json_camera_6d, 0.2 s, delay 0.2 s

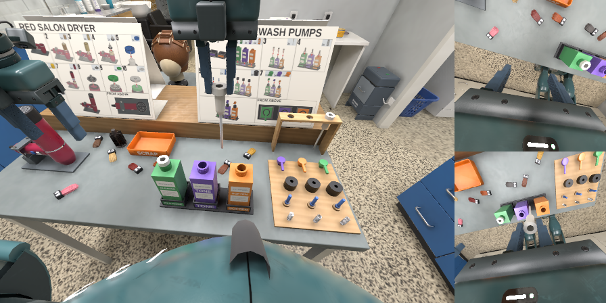R -13 -114 299, 2 69 72, 100 5 -7, 26. L -323 -36 325, 0 69 72, 100 2 -2, 76. Base. Head 5 46. Camera 465, 0 -69 -72
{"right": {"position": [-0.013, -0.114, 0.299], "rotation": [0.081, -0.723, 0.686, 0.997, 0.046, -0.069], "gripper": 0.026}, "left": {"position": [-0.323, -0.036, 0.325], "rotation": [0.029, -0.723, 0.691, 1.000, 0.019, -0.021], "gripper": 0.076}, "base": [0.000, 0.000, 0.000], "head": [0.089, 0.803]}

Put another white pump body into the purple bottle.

{"right": {"position": [-0.058, -0.091, 0.283], "rotation": [0.081, -0.722, 0.687, 0.997, 0.048, -0.067], "gripper": 0.012}, "left": {"position": [-0.323, -0.036, 0.325], "rotation": [0.029, -0.723, 0.691, 1.000, 0.019, -0.022], "gripper": 0.076}, "base": [0.000, 0.000, 0.000], "head": [0.090, 0.802]}
